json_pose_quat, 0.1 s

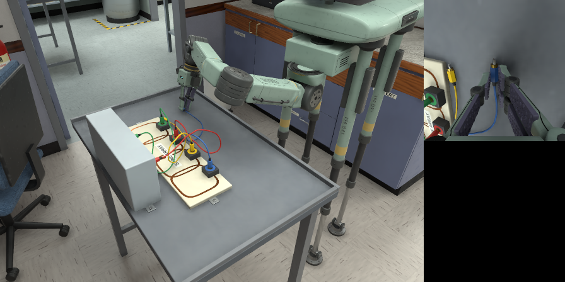R 498 -368 866, 31 -2 -95, -95 4 -31, 12. Base. Camera 1191 581 1531, -54 -61 -59, -74 67 -2
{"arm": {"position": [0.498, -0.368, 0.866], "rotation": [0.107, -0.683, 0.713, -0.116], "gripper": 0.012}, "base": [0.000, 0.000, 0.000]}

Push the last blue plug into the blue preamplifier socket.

{"arm": {"position": [0.501, -0.357, 0.899], "rotation": [0.082, -0.712, 0.686, -0.128], "gripper": 0.000}}
